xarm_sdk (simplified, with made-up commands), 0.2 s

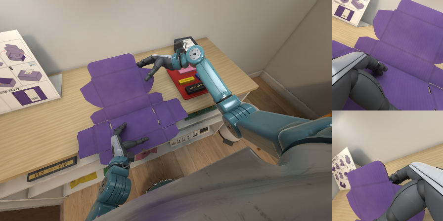R 580 -95 163, -18 95 -26, 97 13 -22, 96, tips 15 -12 123, 21 106 124, 4 106 126. L 402 12 26, 48 -73 -49, -82 -57 5, 96, tips 15 13 123, 21 -106 124, 4 -107 125. Base. Camera 155 -27 529, 49 -21 -84, -39 -92 0
right.set_servo_cartesian([579.5, -95.0, 163.3, -140.3, -70.1, 59.5])
right.set_gripper_position(850)
right.move_thumb(14.8, -12.1, 123.0)
right.move_index(21.4, 105.7, 124.2)
right.move_middle(4.2, 105.9, 125.8)
left.set_servo_cartesian([401.6, 12.2, 25.8, 174.5, -60.5, -50.1])
left.set_gripper_position(850)
left.move_thumb(15.4, 12.5, 122.8)
left.move_index(21.2, -105.7, 124.2)
left.move_middle(4.1, -106.7, 124.9)
base.move(0.0, 0.0, 0.0)

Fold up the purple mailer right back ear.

right.set_servo_cartesian([601.1, -95.2, 128.9, -135.3, -70.0, 50.0])
right.move_thumb(15.1, -12.6, 122.7)
right.move_index(21.4, 105.7, 124.4)
right.move_middle(4.1, 106.0, 125.8)
left.set_servo_cartesian([399.8, 10.4, 18.8, 170.3, -59.7, -46.8])
left.move_thumb(15.2, 12.1, 122.8)
left.move_middle(-2.9, -101.4, 125.9)
base.move(0.2, 0.0, 0.0)
